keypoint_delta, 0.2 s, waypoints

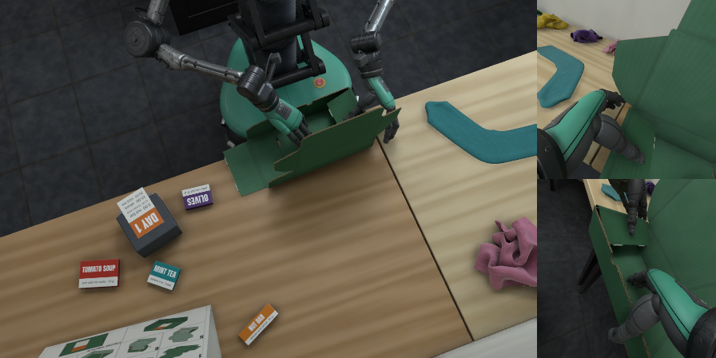R -20 1358 651, -7 100 3, 89 8 -45, 96, tips 16 -8 122, 21 104 125, 4 106 125, -13 107 122, -28 104 102. L 190 1317 624, -41 68 -61, -86 -6 51, 96, tips 15 11 123, 21 -106 124, 4 -106 125, -12 -107 122, -28 -104 102. Base. Camera 2180, -5 94 35, 100 5 0

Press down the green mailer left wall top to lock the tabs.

R501513498503495502479504515t499500500i500502500m501489503r500500500l500500500 L496501502515507491510504507t500495501i500510501m500505500r500505500l500503502 B500500500
